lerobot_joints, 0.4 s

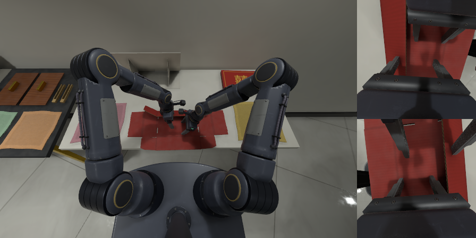R joints 6 60 14 108 -28 14 -62, 417 -29 18, 0 43 -90, 100 1 0, 69. L joints -9 57 6 99 -29 31 -51, 453 37 49, -2 -17 -98, -100 1 2, 91. Torso joints 558. Base. Head 0 60. Camera 36 0 775, 50 0 -86, 0 -100 0
{"right_j1.pos": 5.8, "right_j2.pos": 60.1, "right_j3.pos": 13.8, "right_j4.pos": 108.1, "right_j5.pos": -28.1, "right_j6.pos": 14.3, "right_j7.pos": -61.9, "right_grip.pos": 63, "left_j1.pos": -9.4, "left_j2.pos": 56.8, "left_j3.pos": 5.7, "left_j4.pos": 99.4, "left_j5.pos": -29.1, "left_j6.pos": 30.6, "left_j7.pos": -51.3, "left_grip.pos": 82, "t1.pos": 557.8, "forward.pos": 0.0, "left.pos": 0.0, "turn_left.pos": 0.0, "pan.pos": 0.0, "tilt.pos": 59.9}

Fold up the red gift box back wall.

{"right_j1.pos": 5.3, "right_j2.pos": 61.4, "right_j3.pos": 12.8, "right_j4.pos": 107.5, "right_j5.pos": -28.3, "right_j6.pos": 13.3, "right_j7.pos": -61.4, "right_grip.pos": 63, "left_j1.pos": -7.9, "left_j2.pos": 58.7, "left_j3.pos": 6.9, "left_j4.pos": 97.7, "left_j5.pos": -28.1, "left_j6.pos": 33.3, "left_j7.pos": -52.8, "left_grip.pos": 82, "t1.pos": 556.1, "forward.pos": 0.0, "left.pos": 0.0, "turn_left.pos": 0.0, "pan.pos": 0.0, "tilt.pos": 59.8}
